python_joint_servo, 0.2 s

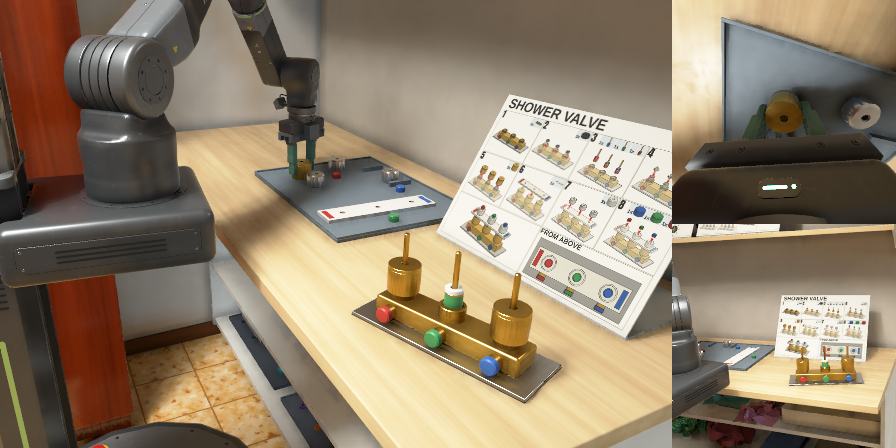R joints -50 61 80 0 39 113, 458 373 835, -1 0 -100, 89 45 -1, 47. Torso joints 539. Base. Camera 53 -951 1258, 33 86 -38, 94 -34 2
arm.servo_j([-0.871, 1.070, 1.388, 0.006, 0.689, 1.967])
arm.gripper.move(0.047)
torso.move(0.539)
base.move(0.000, 0.000, 0.000)

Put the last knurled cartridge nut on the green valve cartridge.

arm.servo_j([-0.868, 1.025, 1.405, 0.006, 0.718, 1.969])
arm.gripper.move(0.039)
